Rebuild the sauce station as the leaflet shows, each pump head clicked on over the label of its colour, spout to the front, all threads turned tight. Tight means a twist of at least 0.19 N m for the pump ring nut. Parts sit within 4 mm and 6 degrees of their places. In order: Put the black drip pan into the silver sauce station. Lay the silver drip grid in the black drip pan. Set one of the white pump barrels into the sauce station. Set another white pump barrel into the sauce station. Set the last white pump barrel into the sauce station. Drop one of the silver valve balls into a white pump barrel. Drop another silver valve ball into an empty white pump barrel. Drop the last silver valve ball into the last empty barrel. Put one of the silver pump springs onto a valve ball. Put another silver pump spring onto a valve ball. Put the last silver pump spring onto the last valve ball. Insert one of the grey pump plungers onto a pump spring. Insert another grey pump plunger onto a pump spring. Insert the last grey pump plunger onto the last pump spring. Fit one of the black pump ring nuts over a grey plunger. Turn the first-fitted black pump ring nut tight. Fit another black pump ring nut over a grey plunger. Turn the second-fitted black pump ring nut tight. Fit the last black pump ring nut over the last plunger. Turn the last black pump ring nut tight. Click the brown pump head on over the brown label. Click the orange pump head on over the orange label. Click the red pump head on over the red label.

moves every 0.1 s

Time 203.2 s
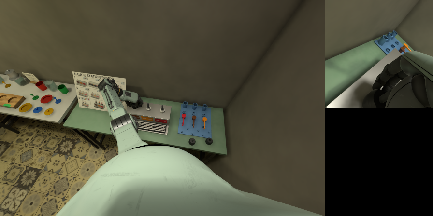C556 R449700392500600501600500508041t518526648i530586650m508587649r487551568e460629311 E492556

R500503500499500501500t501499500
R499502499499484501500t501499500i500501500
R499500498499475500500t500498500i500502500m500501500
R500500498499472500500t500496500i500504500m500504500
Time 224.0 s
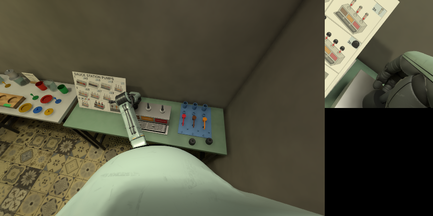C556 R449702391501600500512500599051t519521648i531591650m508591649r486548579e481656283 E492556

R501501499500470501500r500500501
R500500500500470501500
R501501500500470501500
R501501500500470501500
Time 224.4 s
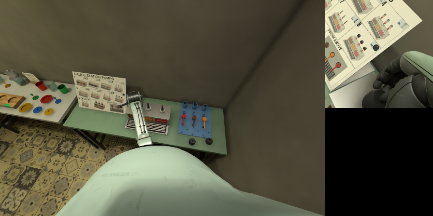C556 R449702391501600501466500594051t519521648i531591650m508591649r486549579e487657282 E492556

R501501500499471501500
R500501501499470500500
R500501500499469500500
R500500500499469501500
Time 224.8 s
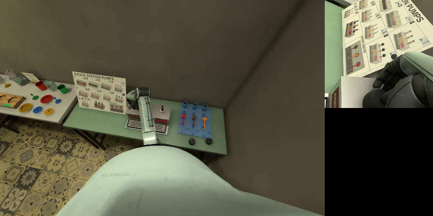C556 R449702391502600501427500569051t519521648i531591650m508591649r486549579e489654288 E492556

R501500501499468501500
R501500501498466501500
R500500500498465501500
R500500500499467500500
